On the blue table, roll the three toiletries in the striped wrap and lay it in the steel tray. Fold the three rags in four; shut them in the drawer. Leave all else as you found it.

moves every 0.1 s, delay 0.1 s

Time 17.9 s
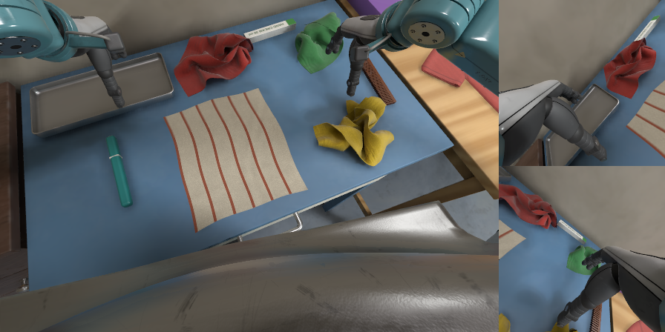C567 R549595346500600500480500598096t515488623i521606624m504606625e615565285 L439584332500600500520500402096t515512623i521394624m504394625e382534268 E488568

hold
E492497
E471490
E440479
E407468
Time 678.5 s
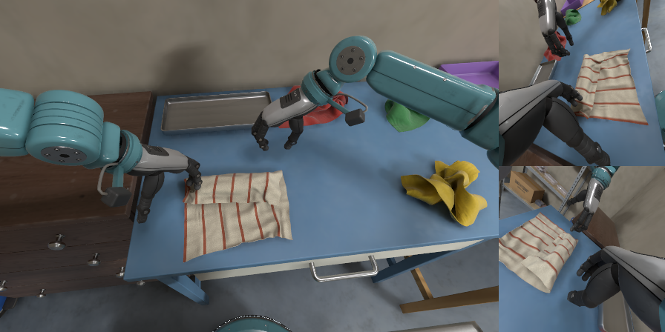C554 R516599338498600500400498501034t515522625i521571625m504571625e597557298 L463602306491597478435478428096t516518621i522397624m504402622e388520276 E494554

Lm500496501
hold
hold
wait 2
L502500504501503499500t500491502i500503501m500504500
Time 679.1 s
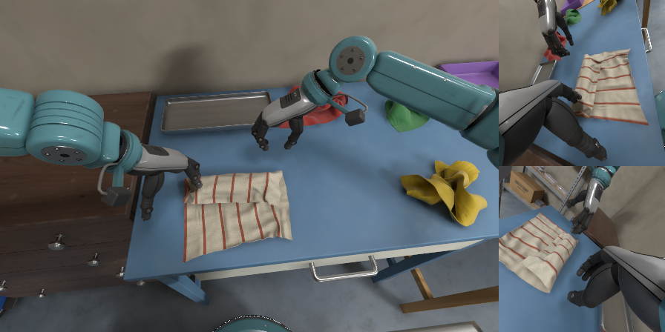C554 R516599338498600500400498501034t515522625i521571625m504571625e597557298 L463602306491597478435478428096t515512623i521395624m504393625e388520276 E494554

L504500508502506499500t500485502i500509501m500509500
L507500512503509498500t500484501i500511501m500512500
L509499515504511497500t500488500i500511500m500512500
L510499517505513496500t500490500i500510500m500512500
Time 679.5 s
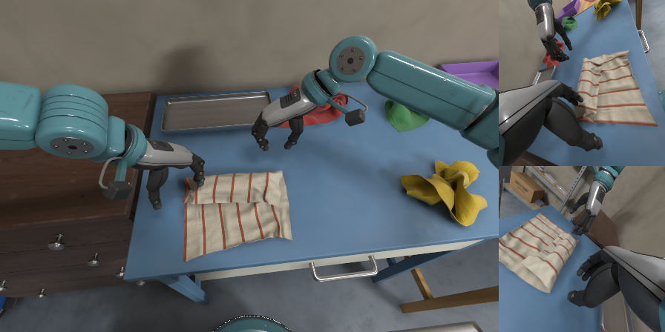C554 R516599338498600500400498501034t515522625i521571625m504571625e597557298 L465601310492598482427482434077t515496625i521405626m504404625e389521278 E494554

L510500518505513497500t500488500i500511500m500512500
L510500517505513497500t500486500i500511500m500512500
L510499517505513497500t500489500i500511500m500512500
L509499517505513496500t500491500i500511500m500512500
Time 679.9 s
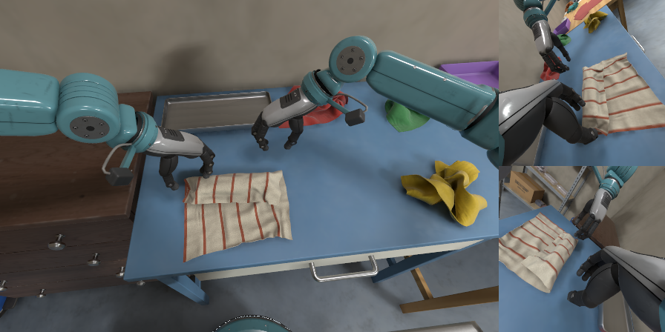C554 R516599338498600500400498501034t515522625i521571625m504571625e597557298 L470601317494599491415490448048t515482625i521419626m504419625e391523280 E494554

L509500517505513496500t500498500i500505500m500505500
L509500517505513497500t500497500i500506500m500505500e507509507
L509500517505512497500t500498499i500504499m500501500e507510507
L507500514504510497500t501489497i500509498m500504499e506510506
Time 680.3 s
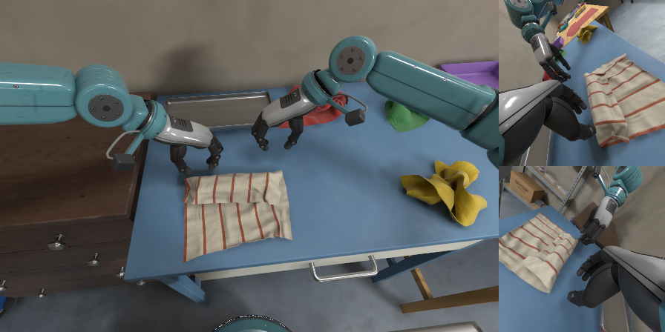C554 R516599338498600500400498501034t515522625i521571625m504571625e597557298 L474601325497600498406497465033t515477625i521428626m504428625e394527283 E494554

L505501510503507498500t500498500i500502500m500501500e504509504
L503499506502504499500t500493498i500505499m500503499
Lt499505502i501497501m500500501
Lt499505501
